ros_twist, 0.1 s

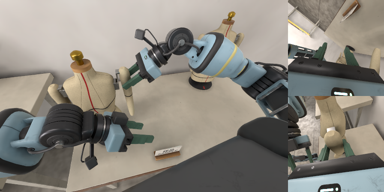R 505 -86 332, 15 79 -60, 98 -18 0, 41. L 337 -87 260, -12 -81 -57, 92 13 -38, 56. Base. Head -22 48. Camera 190 -29 602, 62 -25 -74, -37 -93 0

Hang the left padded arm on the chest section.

right_twist: {linear: {x: 0.006, y: 0.011, z: -0.010}, angular: {x: 0.08, y: -0.04, z: -0.01}}
right_gripper: {position: 0.031}
left_twist: {linear: {x: 0.000, y: 0.000, z: 0.000}, angular: {x: 0.00, y: 0.00, z: 0.00}}
left_gripper: {position: 0.056}
cmd_vel: {linear: {x: 0.000, y: 0.000}, angular: {z: 0.00}}
head: {pan: 0.00, tilt: 0.00}
